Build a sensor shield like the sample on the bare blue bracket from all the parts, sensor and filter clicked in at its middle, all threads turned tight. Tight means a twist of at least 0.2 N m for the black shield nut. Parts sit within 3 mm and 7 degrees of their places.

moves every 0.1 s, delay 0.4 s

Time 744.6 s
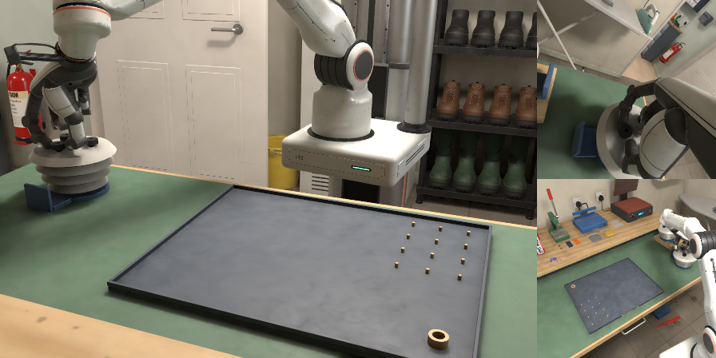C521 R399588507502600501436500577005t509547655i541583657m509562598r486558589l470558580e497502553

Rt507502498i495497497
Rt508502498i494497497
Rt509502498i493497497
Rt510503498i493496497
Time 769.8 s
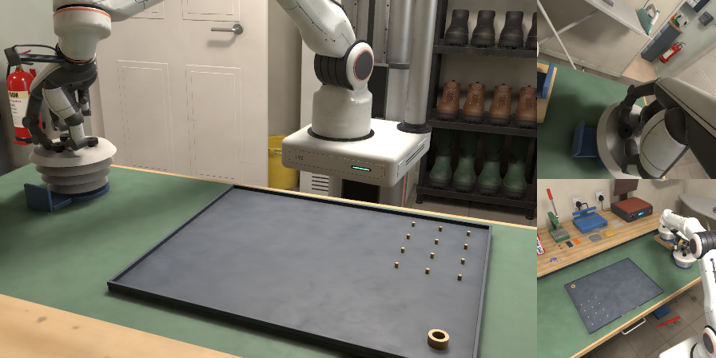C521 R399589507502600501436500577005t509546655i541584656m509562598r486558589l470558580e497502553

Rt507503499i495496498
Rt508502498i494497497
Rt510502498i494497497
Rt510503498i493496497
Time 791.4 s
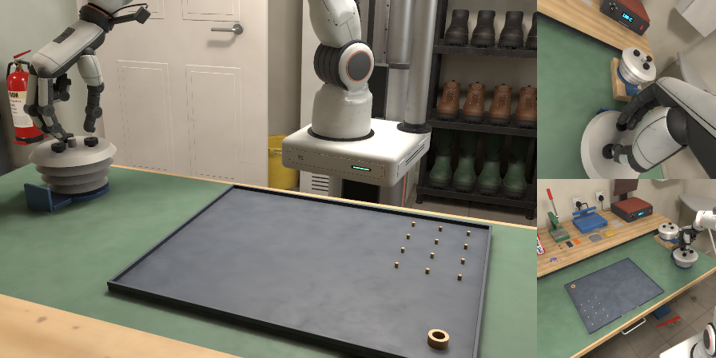C521 R405578510500600503429503430037t521536677i534594678m509595678r486557594l470555584e512481581

R504499503499472499500
R504499503499472498500
R504500503499472498500
R504500503499472498500
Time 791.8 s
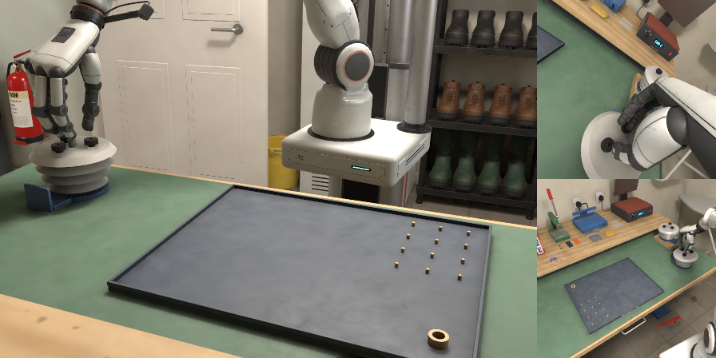C521 R406577511499600503461502408033t522539677i534594678m509594678r486557594l470555585e506484582

R505500503500472498500
R504499503500472498500
R504500503500472498500
R504500503500473498500
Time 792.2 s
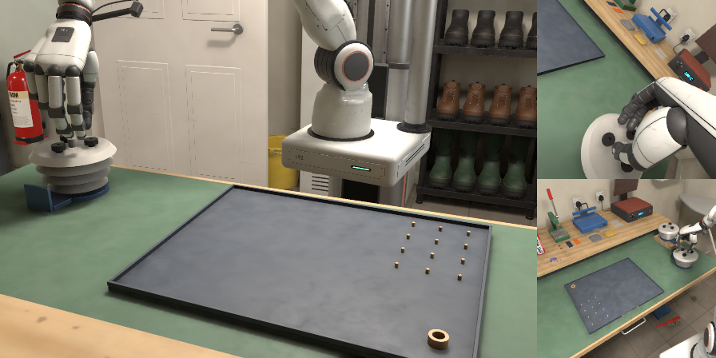C521 R408577512499600501503501400034t522539677i534594678m509594678r486557594l470555585e497489580

R505500503500473498500
R505500503501477499500
R504500502501482499500
R503499501501489498500
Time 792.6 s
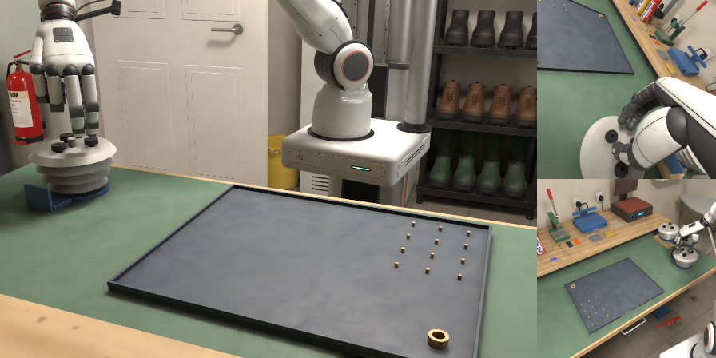C521 R409577513499600500544501410034t522539677i534594678m509594678r486557594l470555585e487498577

hold
hold
hold
R503506501500501500500
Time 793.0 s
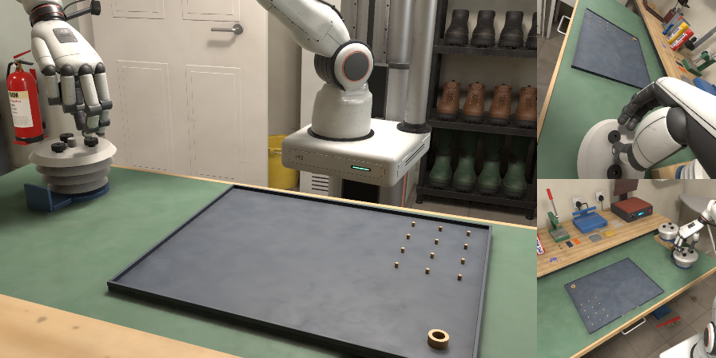C521 R410577514499600500566500425034t522539677i534594678m509594678r486557594l470555585e481505573

R505512502
R504514502500501500500
R502511501500501500500
R501506500
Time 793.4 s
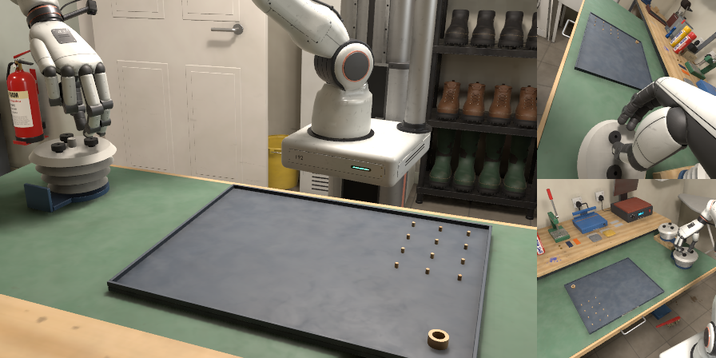C521 R411579514500600500566500425034t522539677i534594678m509594678r486557594l470555585e480506573

R501501500
hold
hold
Rt500505500i500494500m500495500
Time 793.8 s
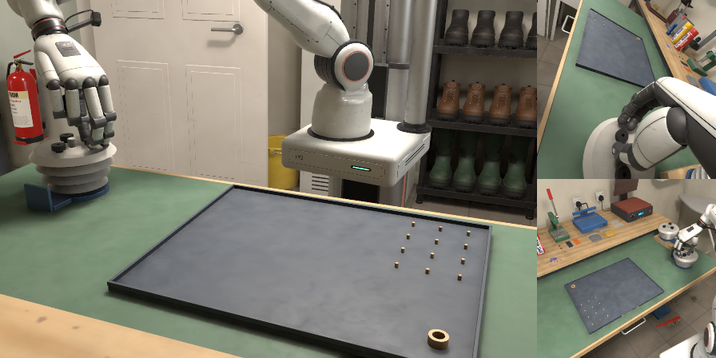C521 R411584514501600501565500424034t522539677i534594678m509594678r486557594l470555585e481505573

R501499501
Ri500494500m500495500
Rt500499500i500494500m500495500
Ri500494500m500495500
Ri500494500m500495500
Ri500494500m500495500
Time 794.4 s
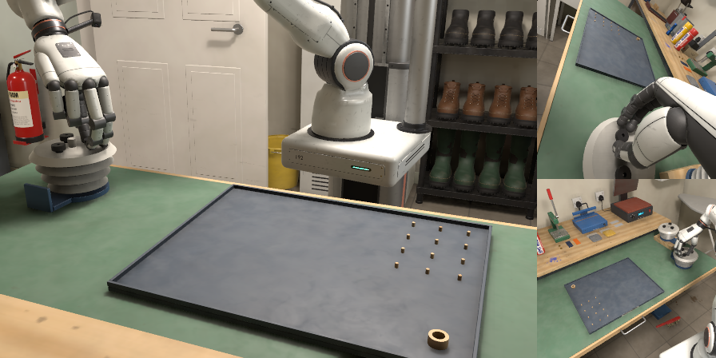C521 R411584514500600500566500424025t522542677i534588678m509589678r486557594l470555585e481505573

Ri500494500m500495500
Ri500493500m500500499
Rt500507498i499496498m499497498r500500499l501500499
Rt501519495i498492496m499492496r500500496l501501497
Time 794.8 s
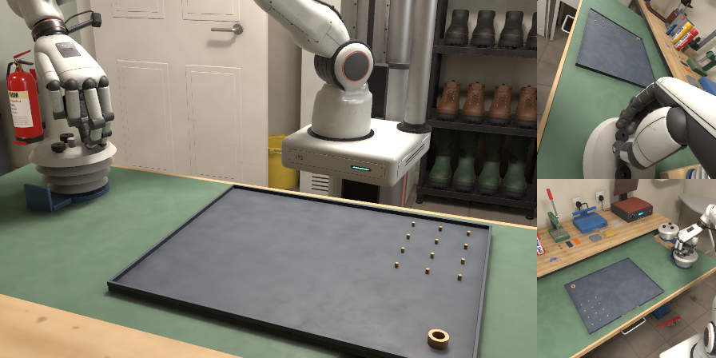C521 R411584514500600500566500424020t521541677i534582679m509583678r486557594l470555585e481505573

Rt502529491i497488494m499487494l501501496
Rt502526492i497487495r500500496l501501496
Rt501519495i497489496m500491496r500500496l501501496
Rt502521493i497488495m500489495r500500496
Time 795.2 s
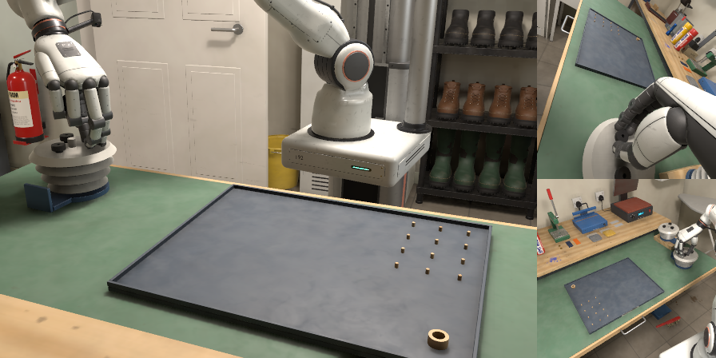C521 R412584514500600500566500424016t521543676i534579678m509582677r486557593l470556584e481505573

Rt502523493i497487495r500500496l500500497
Rt502525492m499488495r499501496l500500497
Rr499501496l500501497
Rt502526491i497486494m499487494r500501496l500501497
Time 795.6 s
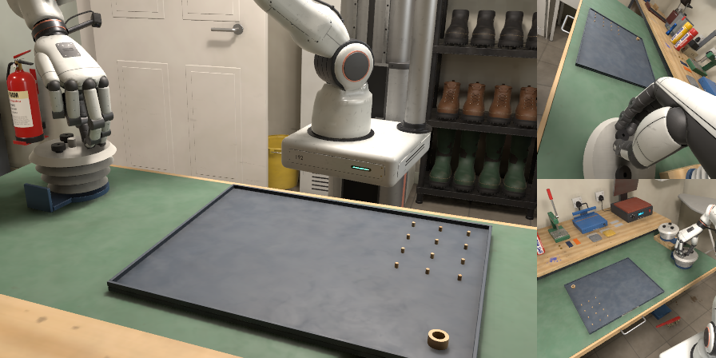C521 R411584514500600500565500424015t522544676i534579678m509581677r486557587l470557579e481505573

Rr500501497l500501497
hold
Rt502527491i497485494r499502498l500501498
hold
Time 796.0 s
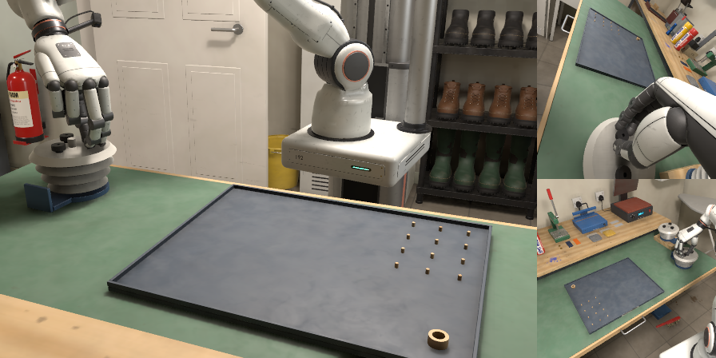C521 R411584514500600500565500424014t522544676i534579678m509581677r486558583l469558575e481505573

hold
R501499501500503500500r500502499
R501499501500510500500
R501499501500515500500
R501499500500516500500
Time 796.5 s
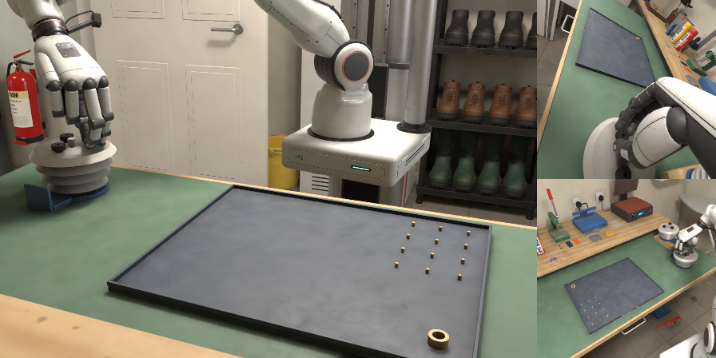C521 R411584514500600500565500424014t522545676i535579678m509581677r486560580l469559572e481505573

R501499500500516500500
R501498500500515501500
R501498500500516501500
R500498500500516500500t508527491i496488495m498486494
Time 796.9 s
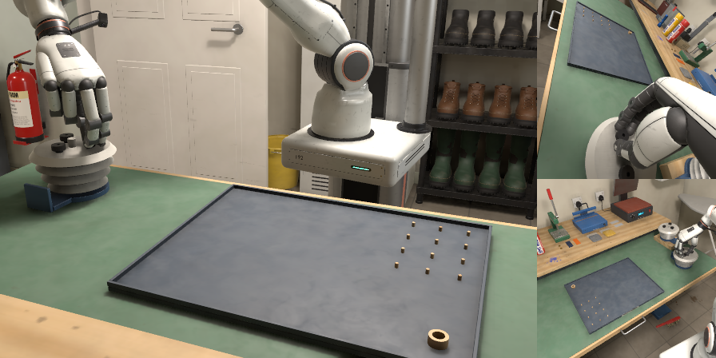C521 R411584514501600501553500415013t519545676i535578678m509582677r486561579l469559572e484500576

R500498501499515500500
R501498501499515501500
R501498500500516501500
R501498500500516500500
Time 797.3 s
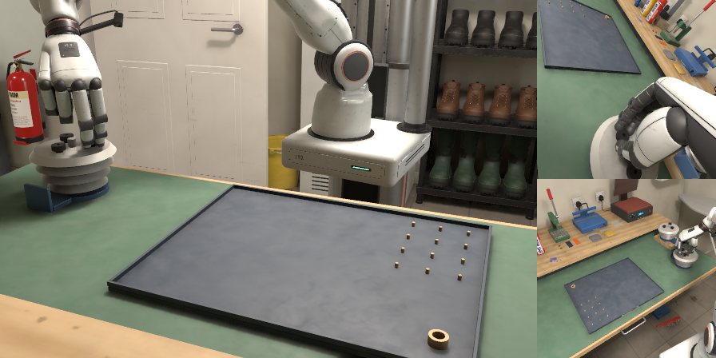C521 R411584514502600501531501405013t517545676i535577677m509582677r486561579l469559572e490495578

R501498501500516500500
R500498501500516500500t509527491i496486495
R501498501500516501500
R501498501500516501500
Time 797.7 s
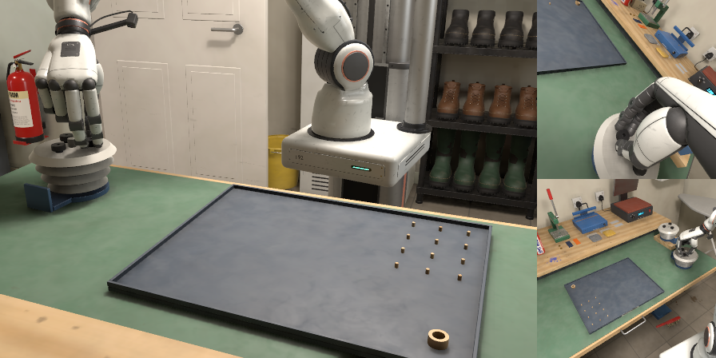C521 R411584514502600501508501400012t518545675i534578678m508581677r486561579l469559572e496490581

R500498501500516500500
R500498501500516500500
R501498501501512500500
Rt510527491i497485493
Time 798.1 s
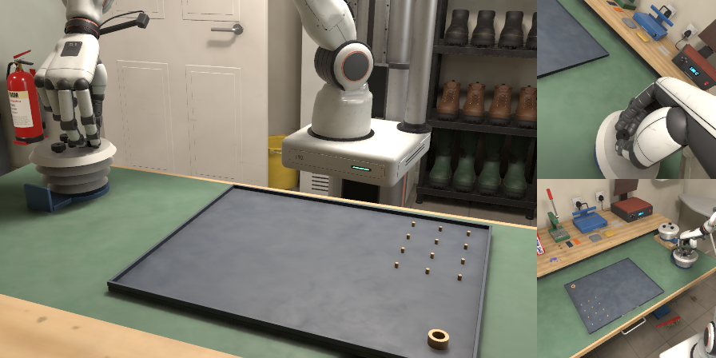C521 R411584514503600500484501401013t518546675i533578678m508581678r486561579l469559572e502486582

R501498501500501501500
hold
R501498501
hold
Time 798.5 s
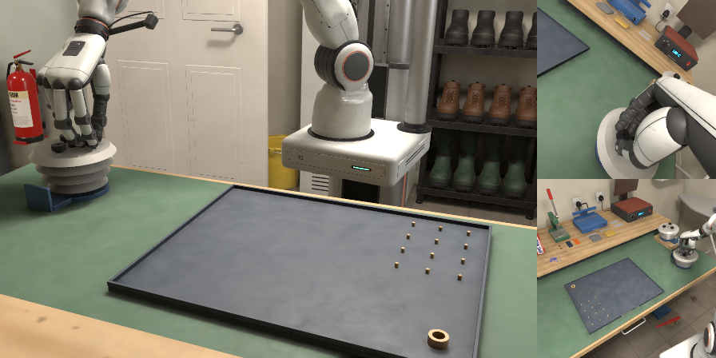C521 R411584514504600500465502406013t519546676i533578678m508581678r486561579l469559572e505484583

Rt505513496i498492497m500493497
Rt499500500i500500501m500499500
Rt500499500i500501500m500501500
R501498501t500499500i500502500m500502500
Rt501499499i500502499m500502499
Rt501498500i500502500m500502500
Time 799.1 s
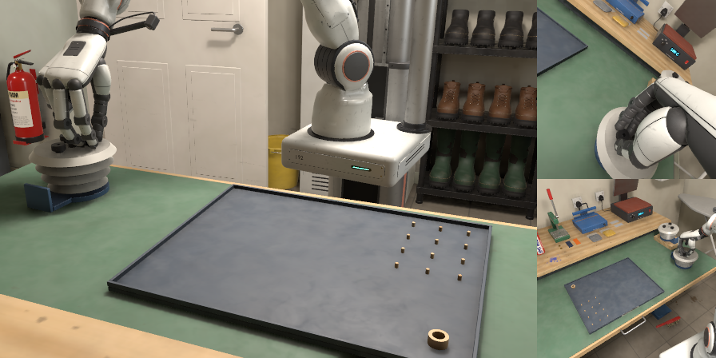C521 R411584514503600500465501406013t519545676i534579678m508581678r486561579l469559572e506483583

Rt501492500i500512500m500510500r500498505l501498505
Rt501493501i499514500m501510500l500498505
Rt501497501i499510500m501507500r500497510l501497508
Rt501502501i499503500
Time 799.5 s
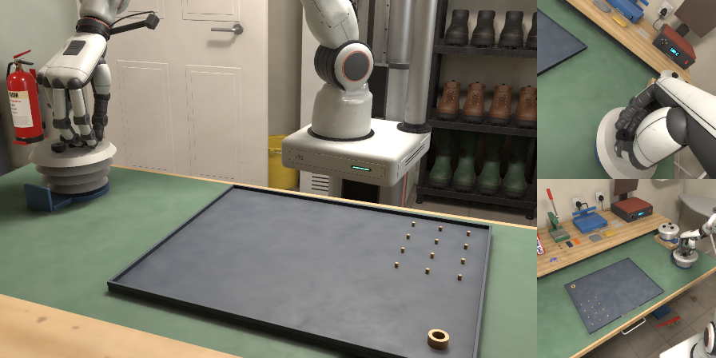C521 R411584514503600500465501406018t519543675i535582678m508584678r486561579l469559572e506483583

Ri500499500r500500505l500500504
R501498500r500500503l500500502
R501498500500497500500r500500503l501500502
R501499500500490500500l501500502
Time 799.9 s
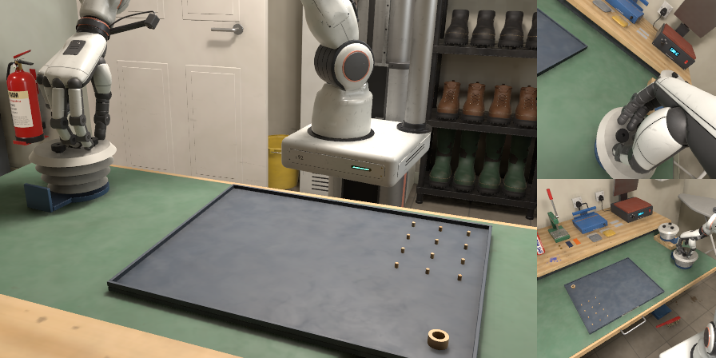C521 R411583514503600500465501406036t520537676i534595678m508594678r486558587l469556579e506483583

R501500501500483500500r500499502l501500502
R501499501499477501500l500500502
R501499501499474501500
R500499501500473500500
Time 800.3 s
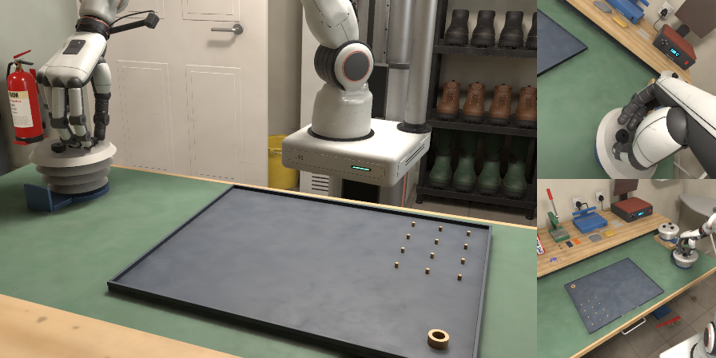C521 R411583514503600500469501405033t521539677i534594678m509594678r486558592l470556582e504484583

R501500500500473500500
R501500500500473500500
R501500501500472499500
R501500501500473499500
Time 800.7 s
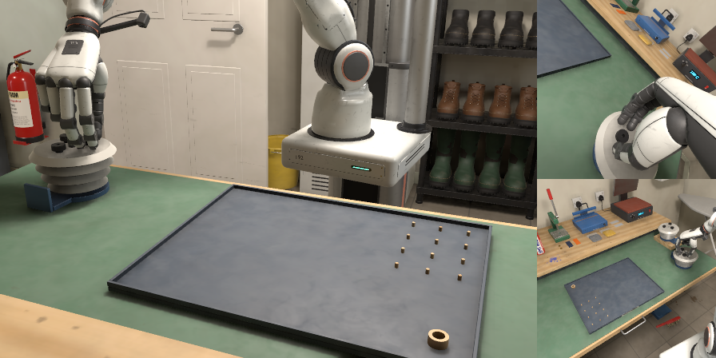C521 R411583514501600500503500400033t521539677i534594678m509594678r486557594l470556585e496490581

R501500500500475499500
R501499500500479500500
R501499500500486500500
hold
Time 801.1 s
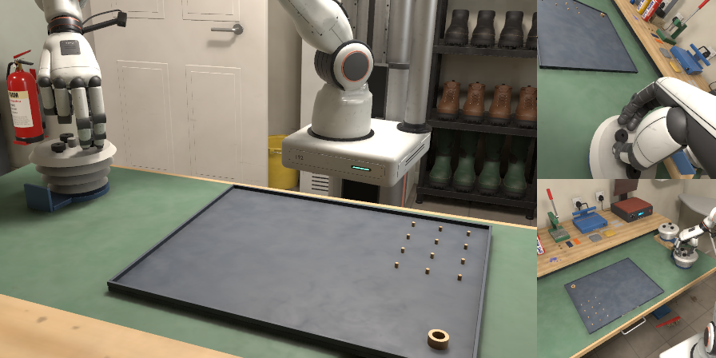C521 R411583514500600500543500410033t521539677i534594678m509594678r486557594l470556585e486499577

R501500501501499499500
hold
hold
R502500501t501506500i500495500m500495500
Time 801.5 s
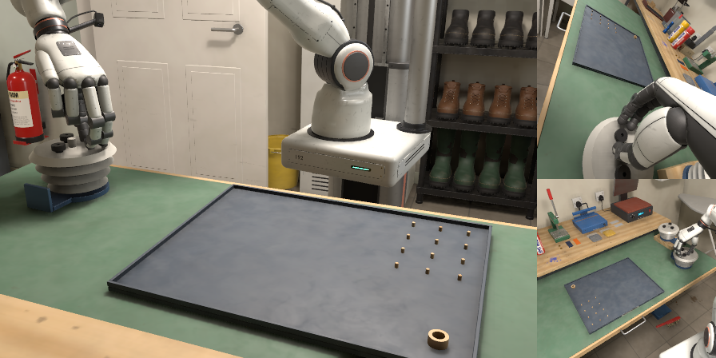C521 R411583514499600499565500424033t521539677i534594678m509594678r486557594l470556585e481504574

hold
Ri500495500m500495500
Rt500500499i500495500m500495500
Ri500495500m500495500
